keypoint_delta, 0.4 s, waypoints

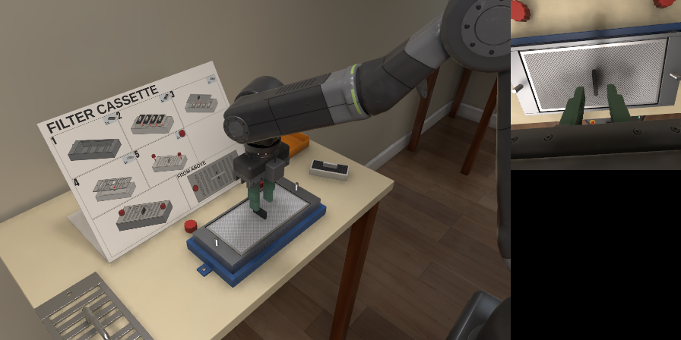R 13 554 631, 0 100 0, 71 0 71, 29. Base. Camera 1496, 0 60 80, 100 0 0

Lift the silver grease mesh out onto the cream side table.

R500526499504500504497500497 B500500500
